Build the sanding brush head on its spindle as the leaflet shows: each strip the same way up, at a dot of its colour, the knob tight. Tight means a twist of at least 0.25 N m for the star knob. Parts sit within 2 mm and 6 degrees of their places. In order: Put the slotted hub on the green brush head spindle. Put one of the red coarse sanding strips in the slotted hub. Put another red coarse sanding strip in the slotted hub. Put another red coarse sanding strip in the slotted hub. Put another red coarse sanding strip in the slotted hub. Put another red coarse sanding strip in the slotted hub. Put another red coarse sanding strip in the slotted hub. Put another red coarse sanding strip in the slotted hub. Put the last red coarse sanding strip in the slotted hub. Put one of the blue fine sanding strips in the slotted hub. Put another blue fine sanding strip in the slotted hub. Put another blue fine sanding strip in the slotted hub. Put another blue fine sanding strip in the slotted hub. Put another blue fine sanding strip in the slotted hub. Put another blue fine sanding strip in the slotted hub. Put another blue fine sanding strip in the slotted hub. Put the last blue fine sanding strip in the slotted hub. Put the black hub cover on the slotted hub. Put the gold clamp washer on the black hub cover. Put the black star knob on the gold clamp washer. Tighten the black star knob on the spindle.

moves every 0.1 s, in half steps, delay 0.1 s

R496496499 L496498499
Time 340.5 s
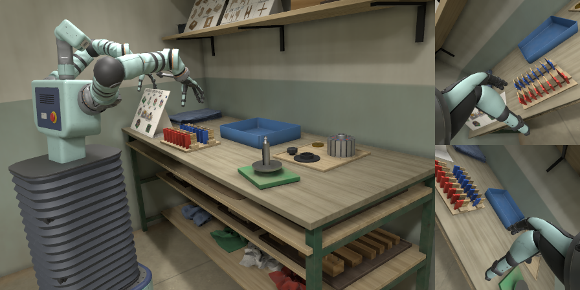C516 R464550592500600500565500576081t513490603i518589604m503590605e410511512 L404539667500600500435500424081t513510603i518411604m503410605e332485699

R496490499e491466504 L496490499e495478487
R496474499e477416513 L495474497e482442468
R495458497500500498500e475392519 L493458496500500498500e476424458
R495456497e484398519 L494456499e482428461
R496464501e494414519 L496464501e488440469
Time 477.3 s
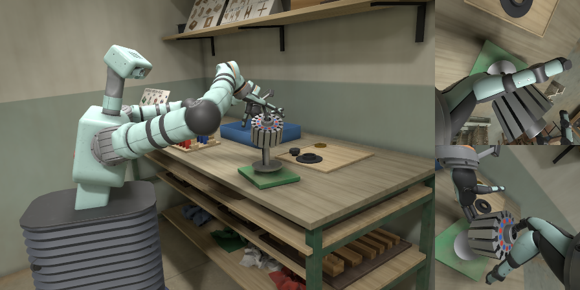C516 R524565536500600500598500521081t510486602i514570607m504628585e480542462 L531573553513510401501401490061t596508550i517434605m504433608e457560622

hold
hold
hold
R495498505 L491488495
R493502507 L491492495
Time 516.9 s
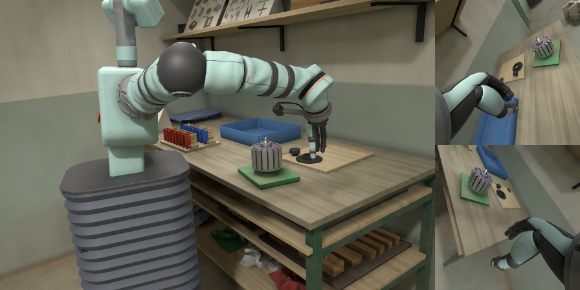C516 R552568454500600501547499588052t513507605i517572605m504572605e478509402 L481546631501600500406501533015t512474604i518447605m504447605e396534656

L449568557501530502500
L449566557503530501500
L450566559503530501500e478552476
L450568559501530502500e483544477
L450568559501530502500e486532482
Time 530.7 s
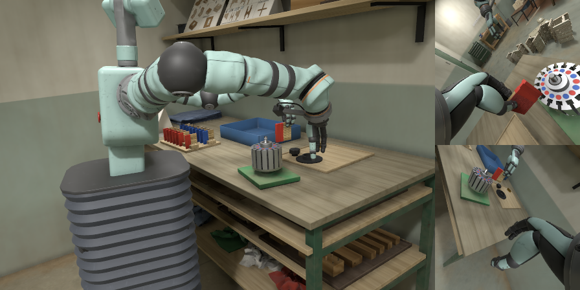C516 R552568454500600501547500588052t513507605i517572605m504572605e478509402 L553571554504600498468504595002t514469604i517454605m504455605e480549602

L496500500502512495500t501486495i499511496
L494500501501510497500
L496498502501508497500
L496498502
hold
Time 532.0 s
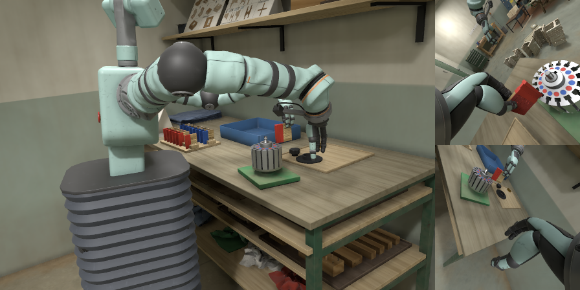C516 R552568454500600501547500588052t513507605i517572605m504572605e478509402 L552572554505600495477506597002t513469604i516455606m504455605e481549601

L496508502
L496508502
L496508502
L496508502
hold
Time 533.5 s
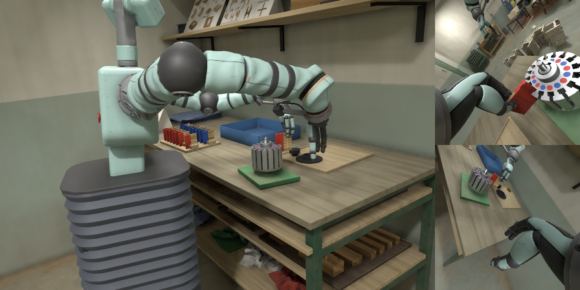C516 R552568454500600501547500588052t513507605i517572605m504572605e478509402 L553582554504600493477507597002t512469604i516454606m504455606e479554600

L496532502
L496520502
L496510502
hold
hold
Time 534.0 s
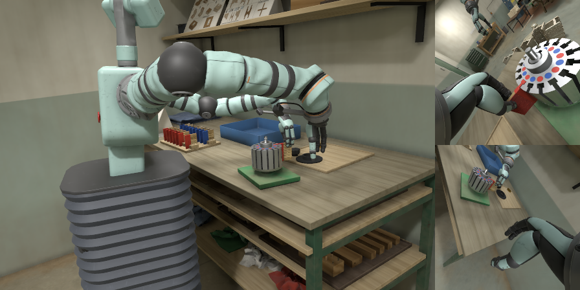C516 R552568454500600501547500588052t513507605i517572605m504572605e478509402 L552591554504600493476507597002t512469604i516454606m504455606e478557598

hold
L497494504t501493498i500505498m500502499
L497490506t501500500i500501500m500501500
L497484504t500501500i500499500m500499500
L497476499t499502500i500499500m500498500
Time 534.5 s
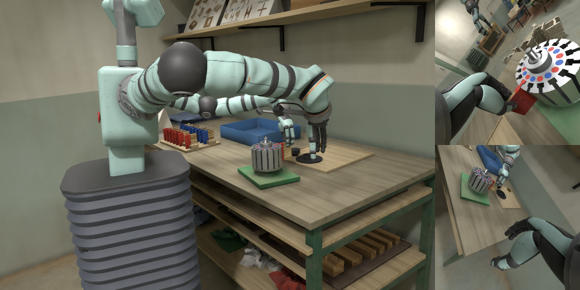C516 R552568454500600501547500588052t513507605i517572605m504572605e478509402 L552589555504600493476507597004t513471604i516453606m503454606e478557599

L496454500t499502500i500498500m500497500
L489436508502500499500t499502500i500497500m500497500
L469446535502498495500t500505500i500493500m500493500
L446470560502494490500t500503500i501495499
L431488575504492486500
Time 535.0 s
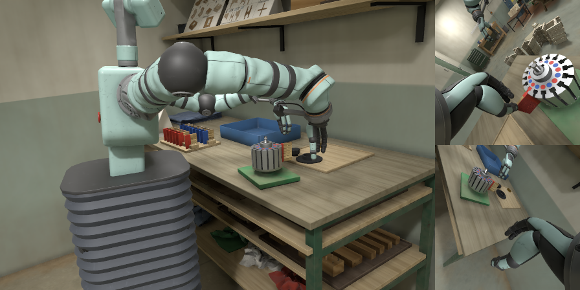C516 R552569454500600501547499588052t513507605i517572605m504572605e478509402 L548578559508600495475507597013t512474605i516448606m503449606e477555605

L427498580507494483500t501500500
L426500578507494478500e419546570
L426500578507492476500e411546563
L426498578511492474500e407540559
L426498578513494473500e400536551
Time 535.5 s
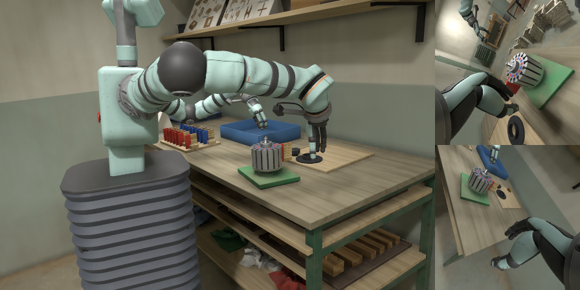C516 R552568454500600501547499588052t513507605i517572605m504572605e478509402 L527578583531595505468506595016t513475604i517446605m503446606e450570629

L427500580512494471500e393532541
L427500580510492472500e387530531
L427500580511492474500e387528522
L427500580512492476500e386524511
L428502581511492478500e387520501
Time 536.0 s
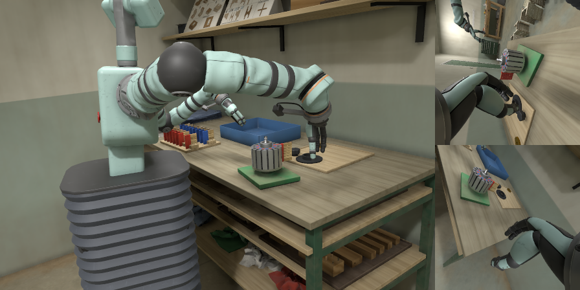C516 R552568454500600501547499588052t513507605i517572605m504572605e478509402 L510577602552584516464505593016t513475604i517446605m503446606e425577636

L430502581509492484500e392514494
L430504581507492487500e400508490
L430506581506494490500e405502487
L430508581504494495500e415494489
L432510581503492501500e425488490
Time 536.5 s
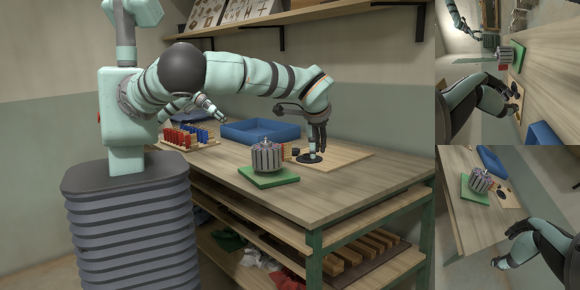C516 R552568454500600501547499588052t513507605i517572605m504572605e478509402 L491578624562575525459504591016t513475604i517446605m503446606e396580634

L432510581500492504500e435482494
L432510581498494510500e443476499
L432512581498494513500
L432514581496492514500
L432514581492492515500
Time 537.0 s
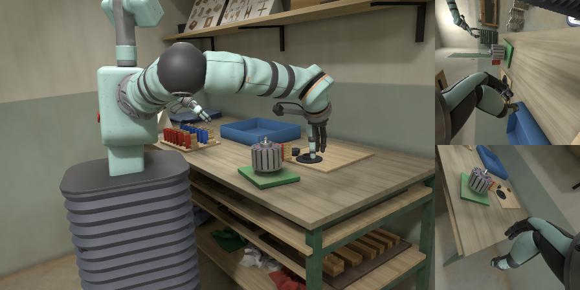C516 R552568454500600501547500588052t513507605i517572605m504572605e478509402 L470582648554580527452502588016t513475604i517446605m503446606e376573633

L432514581493494517500
L432514581493494517500e478466514
L432512581493492517500
L431510580494492514500
L431510580497492511500
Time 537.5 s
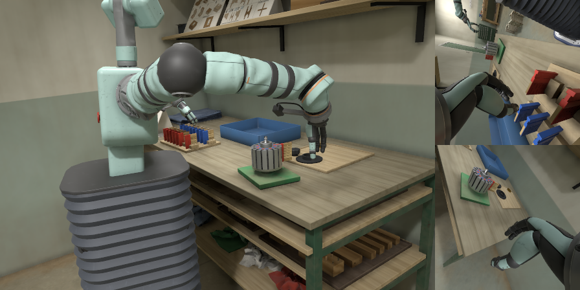C516 R552568454500600501547500588052t513507605i517572605m504572605e479509402 L454586668541588523448501585016t513475604i517446605m503446606e370565636

L431510580498492508500
L435508573498494505500
L444508561502494504500
L457512548
L474516528
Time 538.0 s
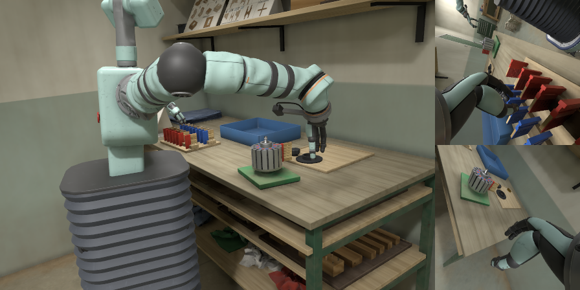C516 R551568454500600501547500588052t513507605i517572605m504572605e479509402 L437589686535591524443500582016t513475604i517446605m503446606e369558639

L490518510502498499500
L496510502
L497502499
hold
hold
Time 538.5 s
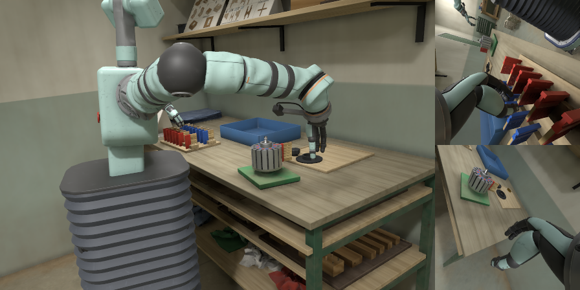C516 R552568454500600500547500588052t513507605i517572605m504572605e479509402 L435593689535590525443500582016t513475604i517446605m503446606e370559639

hold
hold
hold
L499496498
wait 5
L499504498
L499510498
L497518499
L497526499
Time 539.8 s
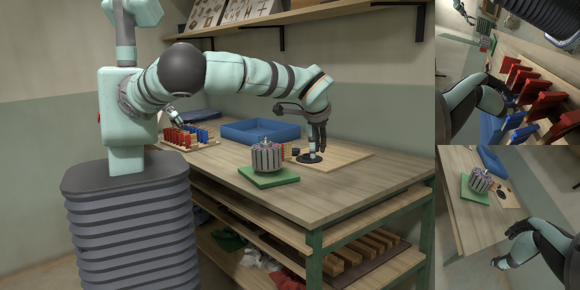C516 R552568454500600500547500588052t513507605i517572605m504572605e478509402 L435596689535590525443500582016t513475604i517446605m503446606e370561639

L497522499
L499514498
hold
hold
hold
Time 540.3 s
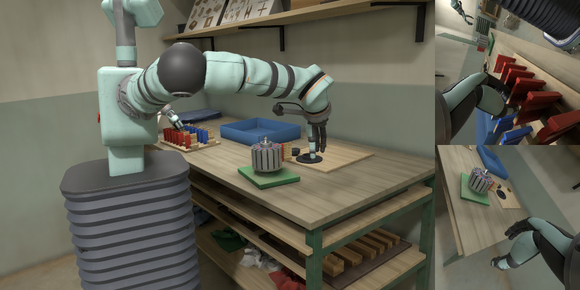C516 R552568454500600500547500588052t513507605i517572605m504572605e478509402 L435600689535590525443500582016t513475604i517446605m503446606e371563638

hold
Lt500495500i500504500m500506499
hold
Lt500495500i500505500m500506500
Lt500495500i500505500m500505500
Lt500495500i500505500m500505500
Lt499500500i500505500m500501500
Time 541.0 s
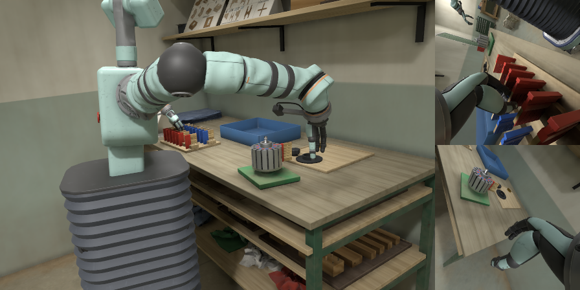C516 R552568454500600500547500588052t513507605i517572605m504572605e479509402 L435600689535590525443500582006t513470605i517451605m503452606e371563638

Lt500497499i500502499m500501499
Lt501491497i500504498m500503498
Lt502485495i500506497m500504498
Lt501485494i500508497m500505498
L497492499
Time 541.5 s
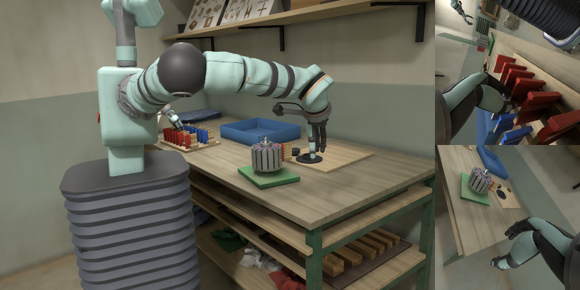C516 R552568454500600500547500588052t513507605i517572605m504572605e479509402 L435600689535590525443500582003t513469605i518453605m503453605e371563638

L497480499
L499460498t501487495i499509496
L499438498
L504422491e489464513
L513412477500504500500e489460513
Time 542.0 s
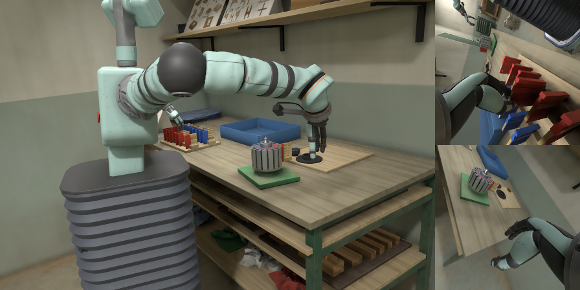C516 R552568454500600500547500588052t513507605i517572605m504572605e479509402 L435589689535590525442500582002t513468604i518454605m503454605e368557640

L527420461500508500500e492466511
L541438442500512500500e498478508
L551458430499514498500e502484508
L556476423499516498500e508496507
L559486419497518499500
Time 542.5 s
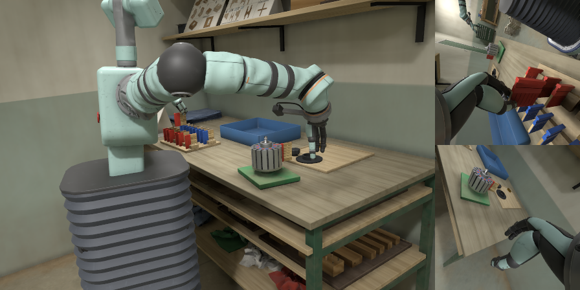C516 R552568454500600500547500588052t513507605i517572605m504572605e479509402 L446573674537590522450499587002t513468604i518454605m503454605e368551642

L561490418497518499500
L562490417499516498500
L562488417499516498500
L562488417499518498500
L561488415499518498500
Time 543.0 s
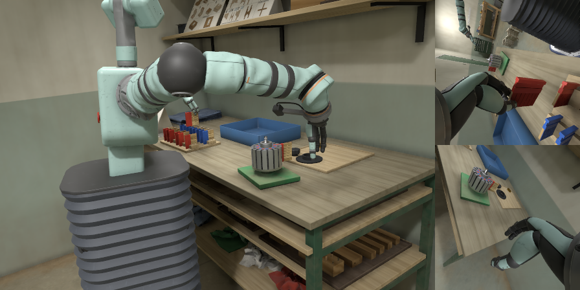C516 R552568454500600500547500588052t513507605i517572605m504572605e478509402 L464571652539591516465499594002t513468604i518454605m503454605e377550647

L561488415499518498500m501506498
L561488418499518498500e566498522
L562488417499516498500
L562490417499516498500
L562490417499518498500
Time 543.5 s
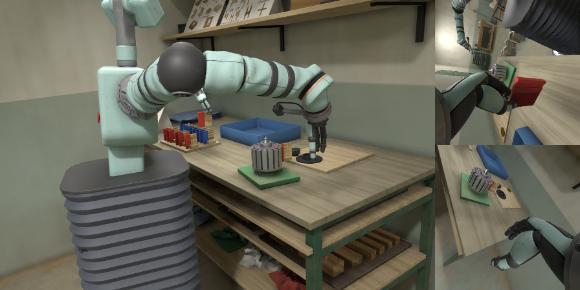C516 R552568454500600500547500588052t513507605i517572605m504572605e478509402 L480568631541591510479499598002t513468604i518454605m503454606e390548653

L562488417499518498500
L562486417499516498500e603516497
L562486417499516498500
L564488416499518498500
L564488416499518498500
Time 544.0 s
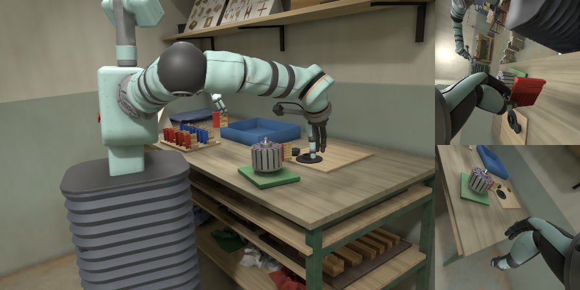C516 R552568454500600500547500588052t513507605i517572605m504572605e478509402 L497566608542591503495499600002t513468604i518454605m504454606e417549654

L564488416499518498500
L564488416499518498500
L561488415499516498500
L561488415499516498500e596506442
L562486417499518498500e592502435
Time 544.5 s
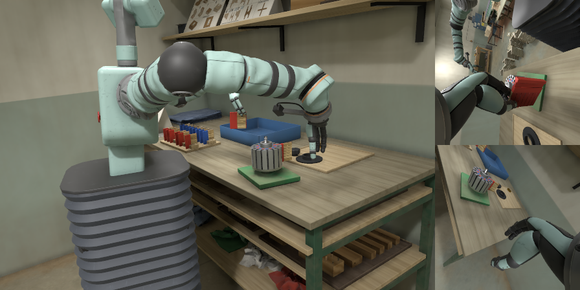C516 R552568454500600500547500588052t513507605i517572605m504572605e478509402 L517564583541591496513499599002t513468604i518454605m504454606e451551641

L562488417499518498500
L564488416499516498500
L562488417501516497500
L562488417501516497500m500506497
L562486417499516498500
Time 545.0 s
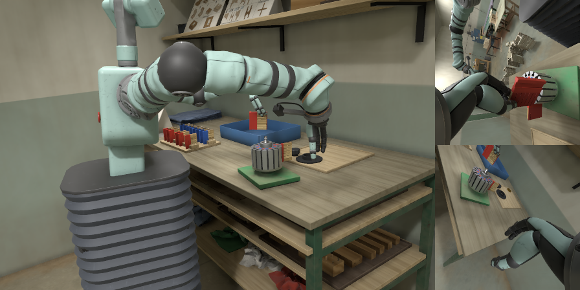C516 R552568454500600500547500588052t513507605i517572605m504572605e478509402 L534561562540591489527500596002t513468604i518454605m504454606e469548625

L561492418499516498500
L559500419500516496500
L548518433500514496500
L530542454501510497500
L515550476
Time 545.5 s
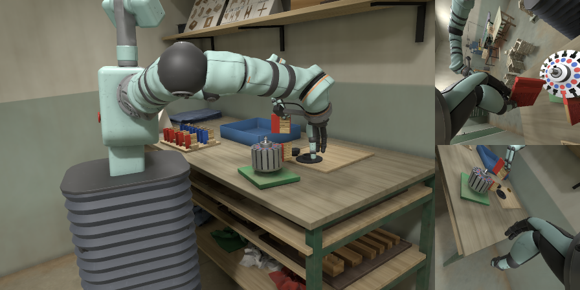C516 R552568454500600501547500588052t513507605i517572605m504572605e478509402 L550562540538591483541500591002t513468604i518454605m503454606e483540600

L503538494
L498520501
hold
hold
hold
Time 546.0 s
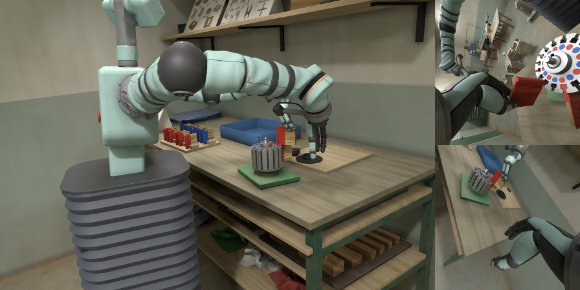C516 R552568454500600501547500588052t513507605i517572605m504572605e478509402 L553571537538591482543500590002t513468604i518454605m503454606e484543595

hold
hold
Lm501506496
hold
hold
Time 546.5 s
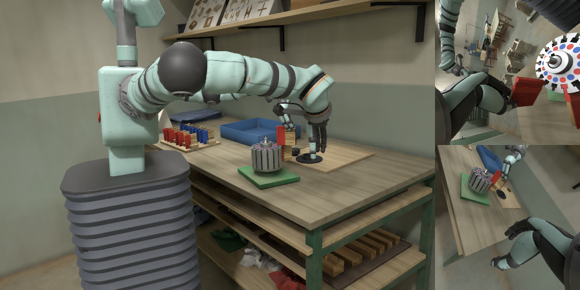C516 R552568454500600501547500588052t513507605i517572605m504572605e478509402 L553571537538591482543499590002t513468604i518454605m504454605e484543595

hold
hold
hold
L495496503
hold
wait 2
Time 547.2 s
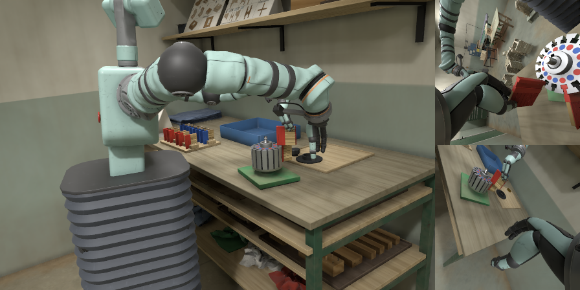C516 R552568454500600501547500588052t513507605i517572605m504572605e478509402 L553571537538591482543499590002t513468604i518454605m504454605e484544595

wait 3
L496500500496508502500
L493502499494514501500
L494504501
L496506502500502500500
L496506502
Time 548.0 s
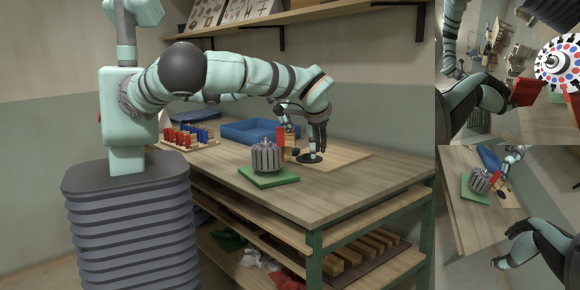C516 R552568454500600501547500588052t513507605i517572605m504572605e478509402 L552573537537590478549502587002t513468604i518454605m504454605e484544594

L496508502
L496508502
L496508502
hold
hold
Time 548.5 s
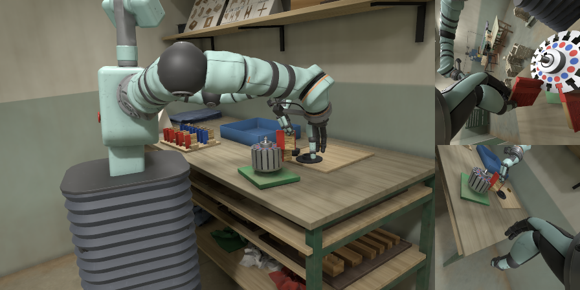C516 R552568454500600501547500588052t513507605i517572605m504572605e478509402 L552575537536591478549502587002t513468604i518454605m504454605e484545593

hold
L496506502
L496516502
L496528502
L496538502
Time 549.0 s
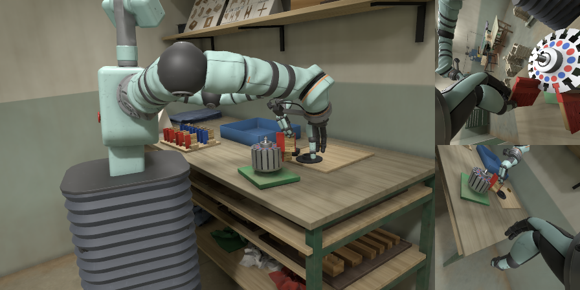C516 R552568454500600501547500588052t513507605i517572605m504572605e478509402 L552578537536590478549502587002t513468604i518454605m504454605e483546593

L496544502
L496542502
L496532502
L496520502
hold
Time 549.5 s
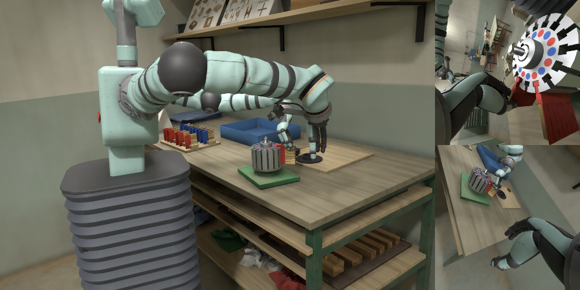C516 R552568454500600501547500588052t513507605i517572605m504572605e478509402 L552589537536590478549502587002t513468604i518454605m504454605e482551591

L496498502
hold
hold
L497494504t501493498i499505498m500503499
L498490505t501500500i500501500m500501500
L497484504t500501500i500499500m500499500
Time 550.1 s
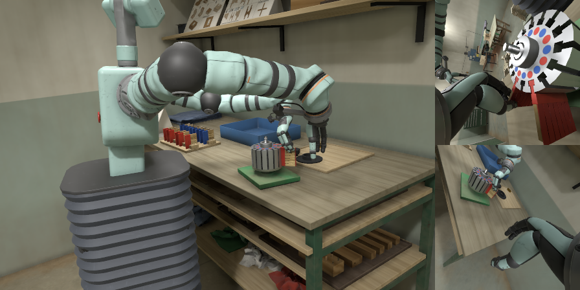C516 R552568454500600501547500588052t513507605i517572605m504572605e478509402 L552590537536591478549502587002t514469604i518453605m504454605e482551591

L495476498t499502500i500499500m500498500
L495452498t499502500i500498500m500497500
L490432507500504500500t499502500i500497500m500497500
L475434529501514502500t499504500i500496500m500495500
L459446551505524504500i500496500
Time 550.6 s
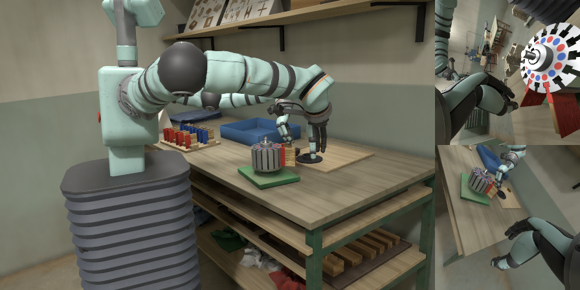C516 R552568454500600501547500588052t513507605i517572605m504572605e478509402 L552581538536590478549502587008t514472605i518451605m504451605e483548593

L446468569514532504500
L439488580522536504500
L435496582530538500500m500499500
L432494581532538496500
L432492581535536493500
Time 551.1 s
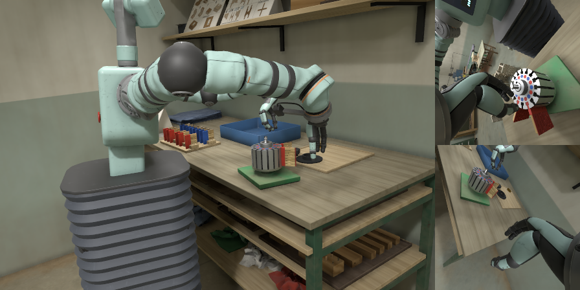C516 R552568454500600501547500588052t513507605i517572605m504572605e478509402 L537573556529594483572490568015t513475605i518447605m504447605e480545608

L432492581536534490500
L431494582535534488500
L431494582532532488500
L431496582527532488500
L431498584524532490500
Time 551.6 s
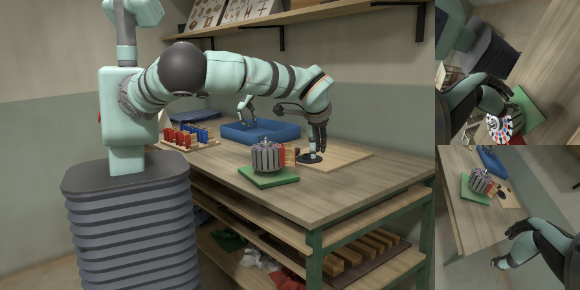C516 R552568454500600501547499588052t513507605i517572605m504572605e478509402 L519572579538592503586463535016t513475605i518447605m504446605e470539628

L431500584519532492500e435474569
L432504586513534495500e428472565
L432506586510536502500e420476563
L432510586506536508500e419484552
L435514587503538514500e422482541
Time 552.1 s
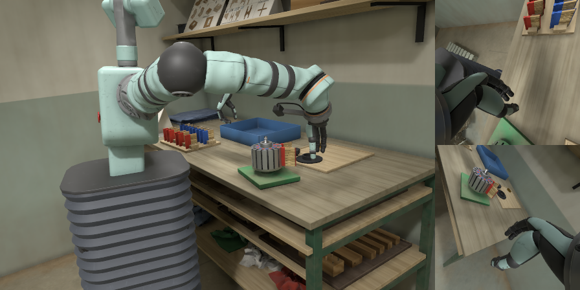C516 R552568454500600501547499588052t513507605i517572605m504572605e478509402 L501572602546589504589454500016t513475605i518447605m504446605e451533646

L437516586503538519500e426472535
L437518586503538523500e433470527
L438518583504540525500e441470520
L439520582507540526500e447478515
L439520582508538528500e451490510
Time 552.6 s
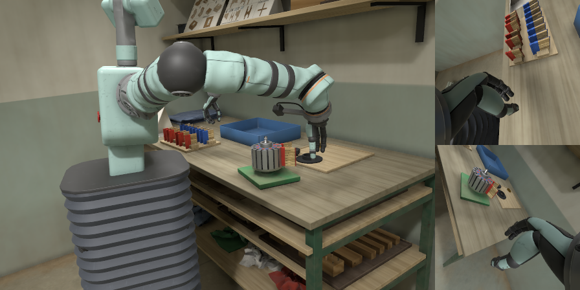C516 R552568454500600501547500588052t513507605i517572605m504572605e478509402 L483577624529595492589470466016t513475605i518447605m504446605e430526655

L439518582510538527500
L439520580512538523500
L439518578512538518500
L442514574512536514500
L450510563511530508500
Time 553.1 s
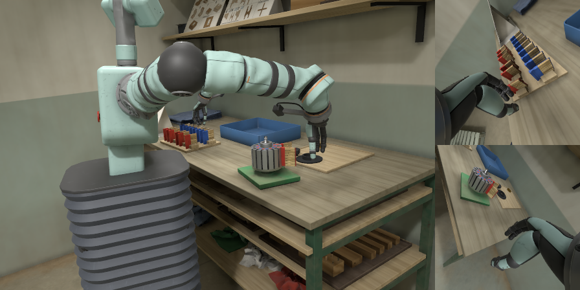C516 R552568454500600501547500588052t513507605i517572605m504572605e478509402 L466583647504600494574493433016t513475605i518447605m504446605e414524658

L457510552509524504500
L469520539506518499500
L478532527504514498500
L487530514
L493524504
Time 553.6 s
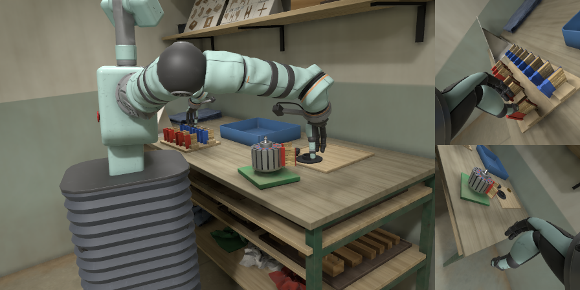C516 R551568454500600501547500588052t513507605i517572605m504572605e478509402 L455590660500600500558500418016t513475605i518447605m504446605e401524657

L496514502
hold
hold
L499496498
hold
hold
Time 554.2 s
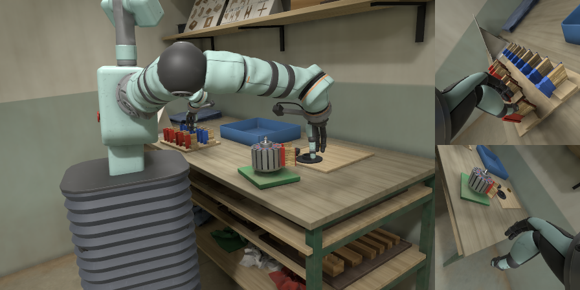C516 R552568454500600501547500588052t513507605i517572605m504572605e478509402 L455593661500600501558500418016t513475605i518447605m504446605e401526657

hold
hold
hold
hold
hold
L499498498
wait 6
L498504501
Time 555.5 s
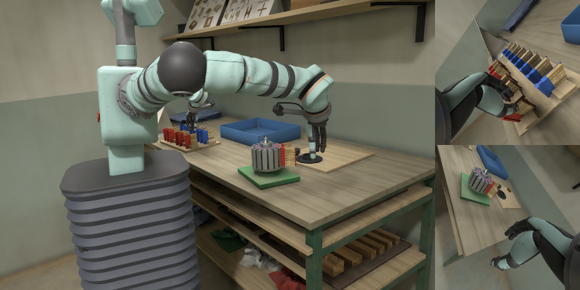C516 R552568454500600501547500588052t513507605i517572605m504572605e478509402 L455593660500600501558500418016t513475605i518447605m504446605e401526657

L497512499
L499520498
L499526498e500530500
L499522498e502528499
L499514498e500516500
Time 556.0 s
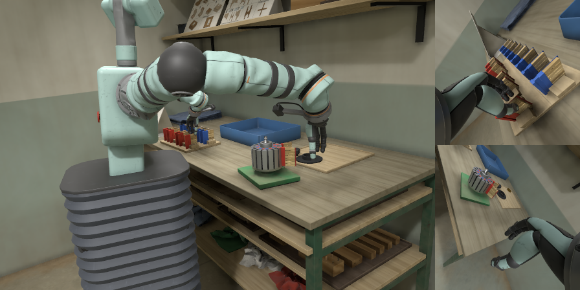C516 R552568454500600501547500588052t513507605i517572605m504572605e478509402 L456599660500600500558500418016t513475605i518447605m504446605e401531657

L500506500e500510500
L497500499
hold
hold
L498498501t500497500i499503500m500503500
Lt500495500i499505500m500505500
